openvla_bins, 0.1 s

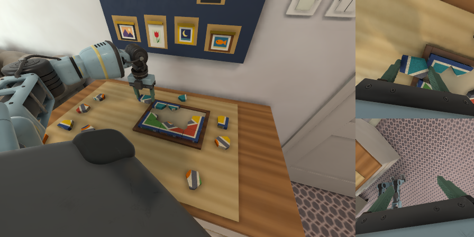R 489 251 -43, 0 70 71, 73 49 -48, 110. L -161 -104 679, 0 69 72, 97 17 -16, 67. Base. Head 43 46. Camera 478, 0 -70 -71

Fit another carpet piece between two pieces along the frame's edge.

128 128 128 128 128 128 255 140 137 121 127 131 131 152 128 128 128 128 128
